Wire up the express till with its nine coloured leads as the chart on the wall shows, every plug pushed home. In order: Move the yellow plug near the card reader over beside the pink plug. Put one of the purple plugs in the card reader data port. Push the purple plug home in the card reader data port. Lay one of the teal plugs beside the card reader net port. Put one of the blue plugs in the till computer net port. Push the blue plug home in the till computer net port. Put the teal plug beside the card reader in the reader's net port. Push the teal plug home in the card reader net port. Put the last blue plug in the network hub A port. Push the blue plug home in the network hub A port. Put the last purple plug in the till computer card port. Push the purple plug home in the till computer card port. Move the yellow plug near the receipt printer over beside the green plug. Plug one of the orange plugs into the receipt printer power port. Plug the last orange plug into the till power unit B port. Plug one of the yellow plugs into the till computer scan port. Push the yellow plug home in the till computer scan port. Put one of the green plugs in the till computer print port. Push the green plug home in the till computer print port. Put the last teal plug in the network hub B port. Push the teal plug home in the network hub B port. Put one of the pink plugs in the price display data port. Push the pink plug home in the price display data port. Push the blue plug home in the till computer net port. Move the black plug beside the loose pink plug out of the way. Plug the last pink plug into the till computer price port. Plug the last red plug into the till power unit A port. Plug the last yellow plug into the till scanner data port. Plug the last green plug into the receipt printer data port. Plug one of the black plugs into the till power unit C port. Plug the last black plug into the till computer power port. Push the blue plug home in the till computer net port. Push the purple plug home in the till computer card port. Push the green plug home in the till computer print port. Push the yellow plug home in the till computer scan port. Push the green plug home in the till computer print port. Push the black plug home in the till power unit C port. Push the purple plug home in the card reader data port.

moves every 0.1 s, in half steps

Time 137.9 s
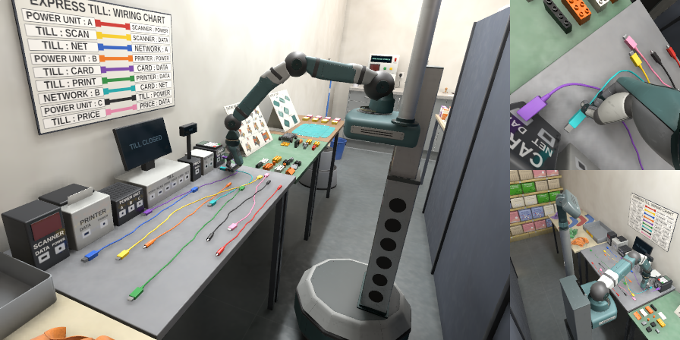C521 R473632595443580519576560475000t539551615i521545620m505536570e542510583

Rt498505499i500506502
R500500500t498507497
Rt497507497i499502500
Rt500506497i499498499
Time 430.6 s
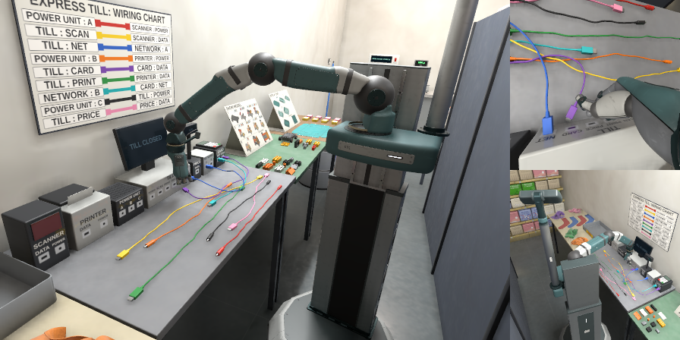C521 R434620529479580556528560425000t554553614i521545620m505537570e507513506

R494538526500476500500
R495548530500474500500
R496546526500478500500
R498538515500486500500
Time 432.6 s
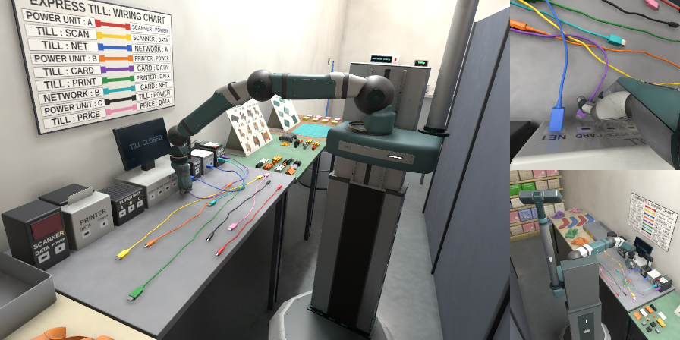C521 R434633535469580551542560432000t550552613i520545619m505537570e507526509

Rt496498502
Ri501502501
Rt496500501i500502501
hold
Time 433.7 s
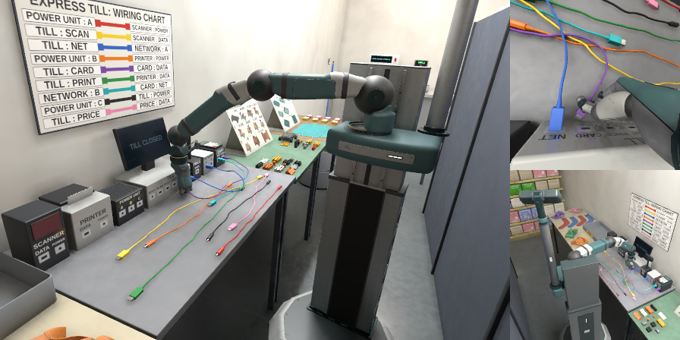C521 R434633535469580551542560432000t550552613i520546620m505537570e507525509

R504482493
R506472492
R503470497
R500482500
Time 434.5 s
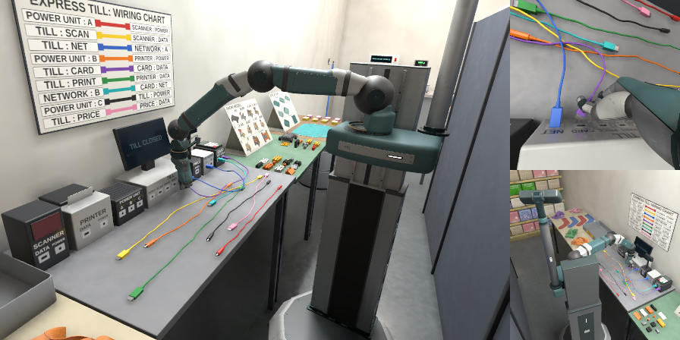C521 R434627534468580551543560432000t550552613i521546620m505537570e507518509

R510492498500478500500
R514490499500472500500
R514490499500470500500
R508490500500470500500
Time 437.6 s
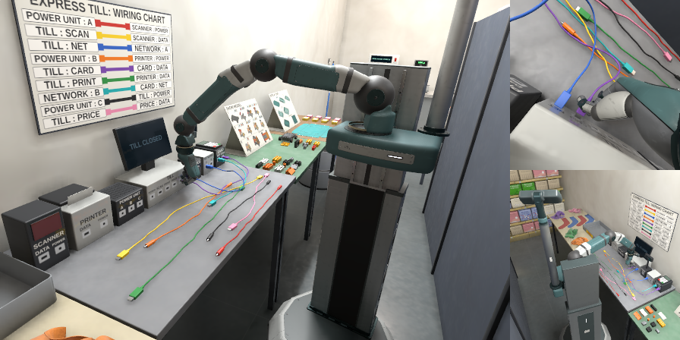C521 R435623534448580530569560460000t550553613i521547621m505537570e509510510

hold
R500500500
R504502499
hold
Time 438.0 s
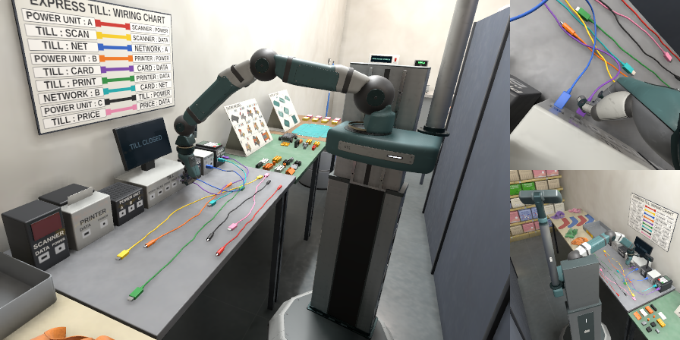C521 R436624534448580530569560460000t550552613i521547621m505537570e509510510

R502504500
R500502500
R498500500
R496500501
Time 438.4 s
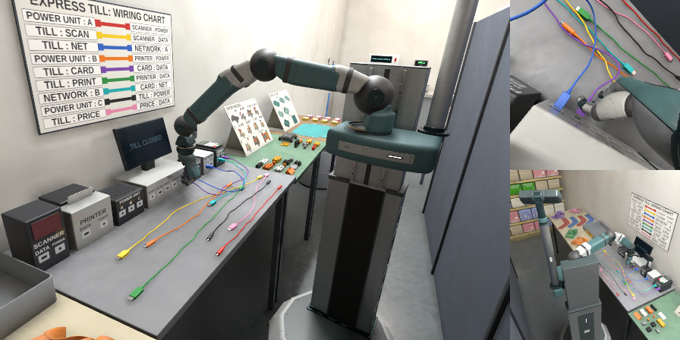C521 R435624534448580530569560460000t550552613i521547621m505537570e509510510

R496500501
R496500501
hold
hold
Rt491501502i500497498
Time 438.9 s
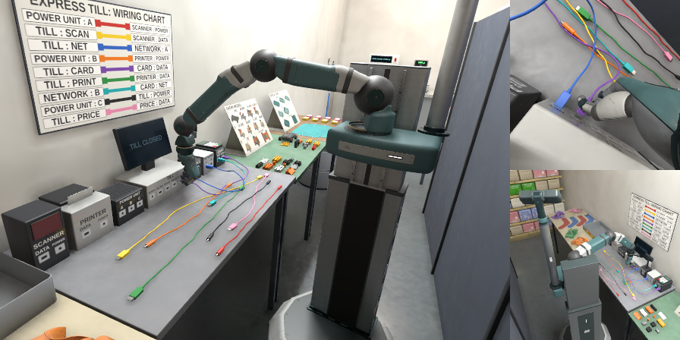C521 R435624534448580530569560460000t550553613i521547621m505537570e509511510

Rt491499502i500496497
Rt492498503i500494496
Rt493496503
R496500501t493496503i499496499
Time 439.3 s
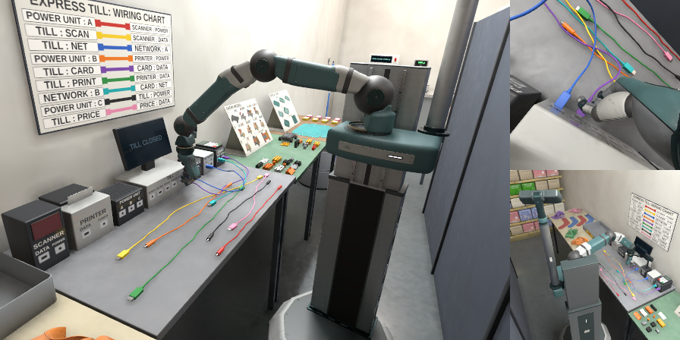C521 R435624534448580530569560460000t550551613i521542617m505537570e509511510

Rt493496503i499499501
hold
Rt488507500i501506503
R500502500t488509499i501505502
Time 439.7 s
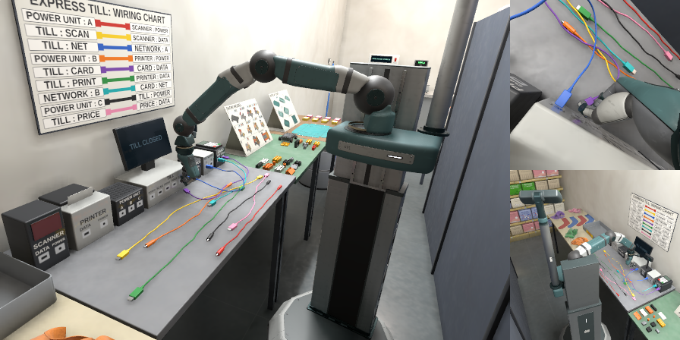C521 R435624534448580530569560460000t542549616i520542619m505537570e509511510

Rt490507499i501503501
Rt494502501
hold
hold
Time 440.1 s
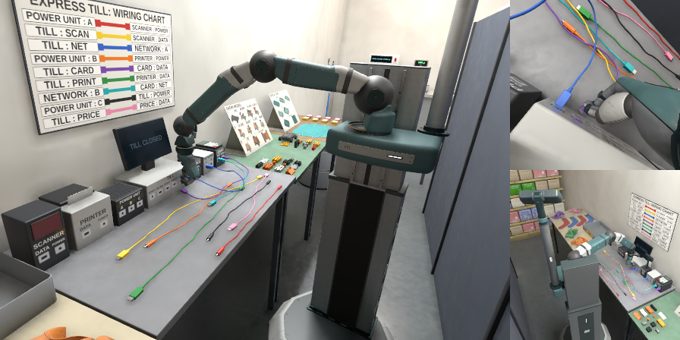C521 R435624534448580530569560460000t534555616i521546620m505537570e509511510

Rt497499501
Rt497499502
Rt497498502
Rt496498502
hold
Rt496499501
Rt496499501
R504498499500502500500
R513492493
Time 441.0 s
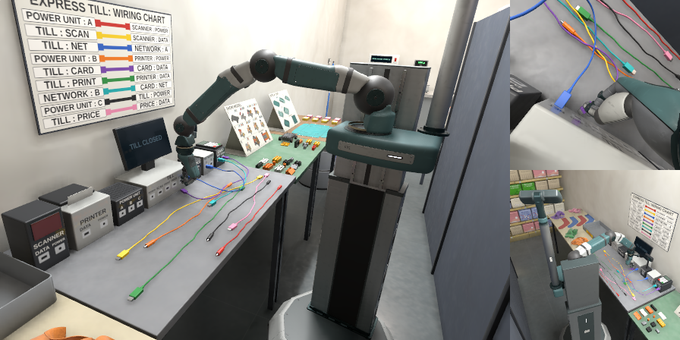C521 R435624534448580530569560460000t533554617i521546620m505537570e509511510

R519488487500508500500
R512488483500520500500
R501490479500532500500
R492492475500542500500
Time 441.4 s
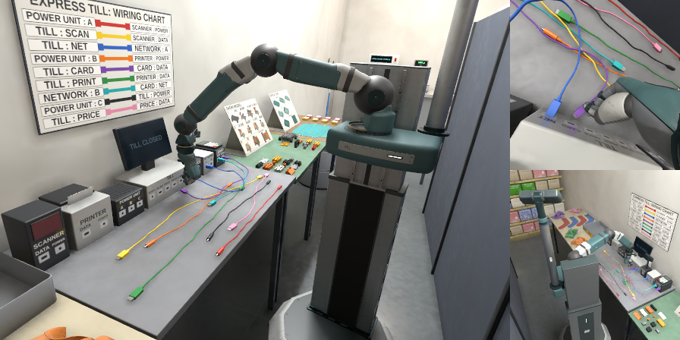C521 R437621530454580539561560448000t533554617i521546620m505537570e509507508

R489490474500546500500
R490490478500542500500
R493492481500534500500
R498498490500520500500
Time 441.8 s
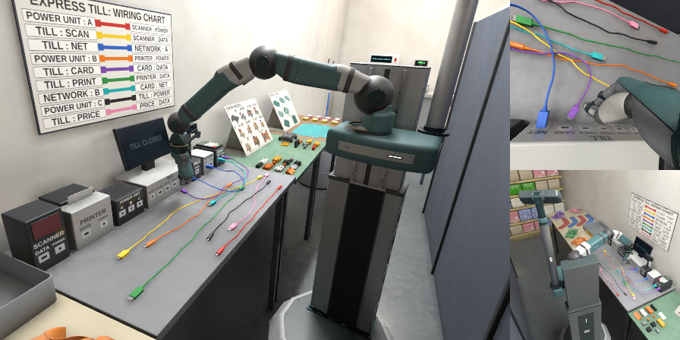C521 R436619526466580550545560434000t533554617i521546620m505537570e508508505

R500500498
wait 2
Rt501499501
Rt511499499
hold
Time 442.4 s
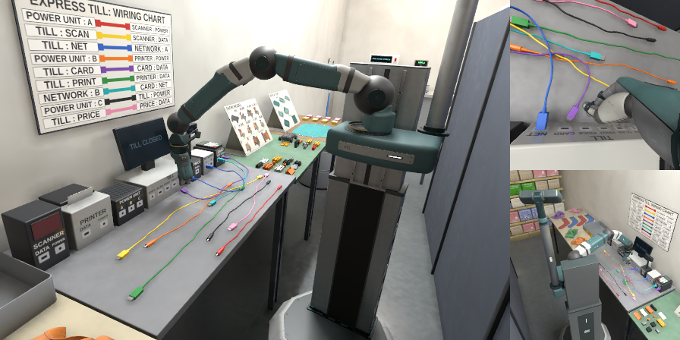C521 R436620526467580551543560433000t536553618i521546620m505537570e508508505

Rt510499498
Rt508500498
Rt508500498
Rt508500498
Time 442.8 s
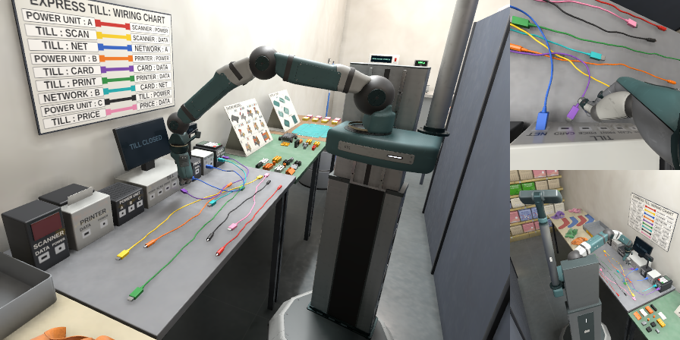C521 R436620526467580551543560433000t547553615i521546620m505537570e508508505

Rt506500498
hold
hold
hold
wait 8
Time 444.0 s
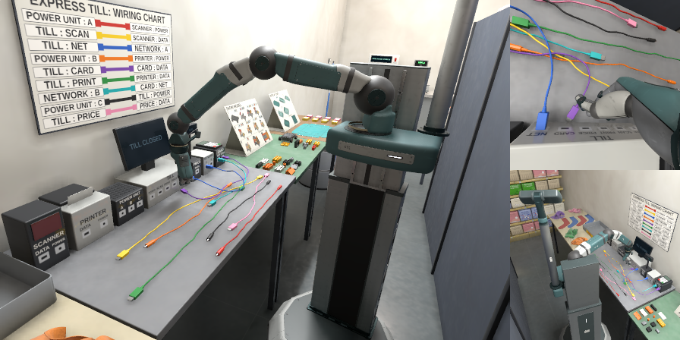C521 R436620526467580551543560433000t554553613i521546620m505537570e508508505

R493518512500494500500
R485538522500488498500
R484550525500488498500
R485548522500490500500
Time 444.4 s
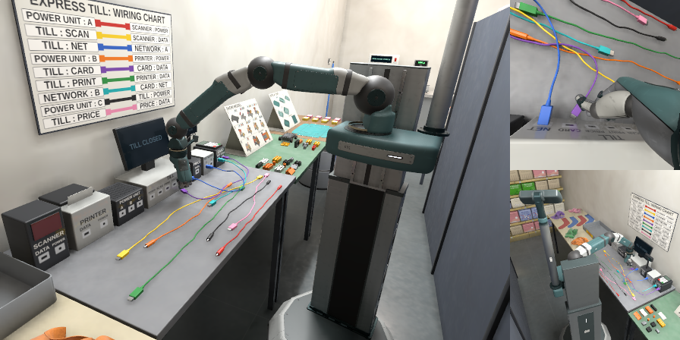C521 R433626530465580548548560435000t554553613i521546620m505537570e507517507

R491540513
R497530505
R500516500
R500506500
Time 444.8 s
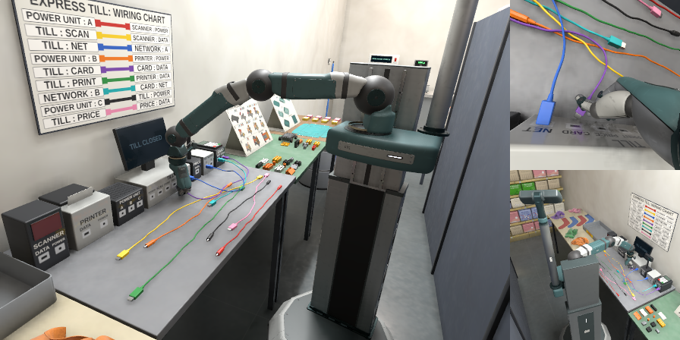C521 R432633532464580548549560437000t554552613i521545620m505537570e507525508

hold
Rt499501498
Rt500498498
Rt500495501
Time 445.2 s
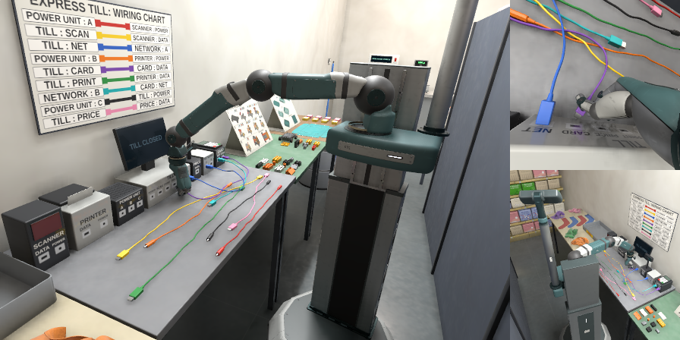C521 R432633532464580548549560437000t554552611i521545620m505537570e507525507

R502500501
R505502503t500501500
Rt499505499
hold
